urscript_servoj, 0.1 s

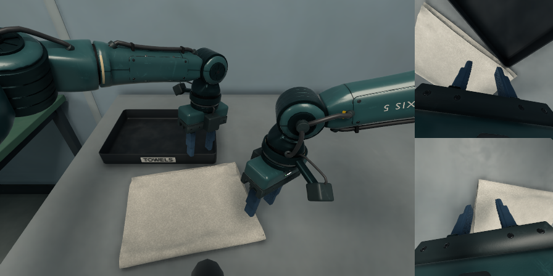R joints 115 38 -117 123 -73 65 42, 345 -107 885, -8 11 -99, -56 82 14, 46. L joints 103 6 -110 69 110 -86 -87, 504 20 892, -9 10 -99, 56 -82 -14, 46. Torso joints 315. Base. Head 0 40. Camera 114 0 1253, 77 0 -64, 0 -100 0
servoj([2.0017, 0.6614, -2.0449, 2.1459, -1.2742, 1.1328, 0.7339]) # right
rq_move(149) # right
servoj([1.7968, 0.0978, -1.9145, 1.1985, 1.9278, -1.5004, -1.5170]) # left
rq_move(149) # left
set_torso([0.315])
set_base([0.000, 0.000, 0.0000])
set_head([0.0005, 0.6993])

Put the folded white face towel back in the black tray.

servoj([2.0219, 0.6619, -2.0829, 2.1986, -1.3127, 1.0782, 0.9367]) # right
servoj([1.7747, -0.0038, -1.9088, 1.1027, 1.9169, -1.5091, -1.6524]) # left
set_base([0.000, 0.000, -0.0003])
